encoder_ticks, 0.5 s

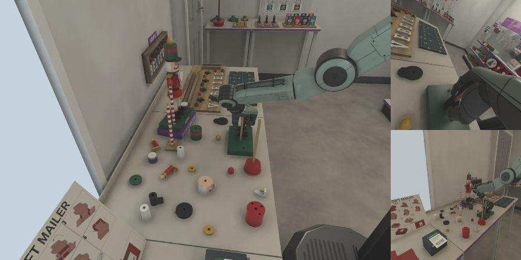R joints 13 35 36 -35 -88 122, 580 -249 73, 1 -4 -100, -62 -79 3, 30, tips 20 31 149, 31 80 150, 9 80 150, -14 51 69. Torso joints 841. Base. Camera 581 653 739, 18 -77 -61, -98 -21 -3
2197,2448,2453,1646,1043,3439,30,20,31,149,31,80,150,9,80,150,-14,51,69,841,0,0,2048

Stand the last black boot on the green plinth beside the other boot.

2197,2448,2453,1646,1043,3440,43,19,25,149,30,87,150,9,87,150,-13,49,78,841,0,0,2048
